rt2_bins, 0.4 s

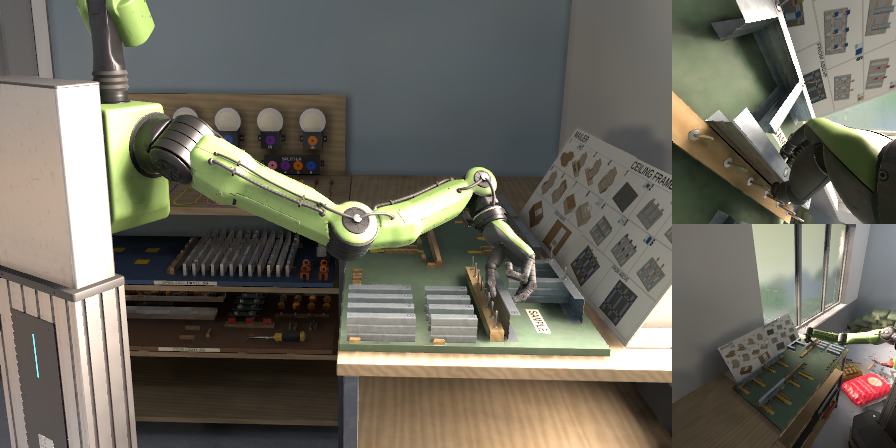R 376 -687 59, -65 -8 -76, 38 -90 -23, 24, tips 15 27 124, 23 66 125, 6 66 126, -10 40 66. Base. Camera -885 -1164 579, 79 54 -28, 57 -82 0

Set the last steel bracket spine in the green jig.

0 127 130 125 127 129 128 230 128 132 128 128 123 128 128 122 128 128 128 128 128 128 128
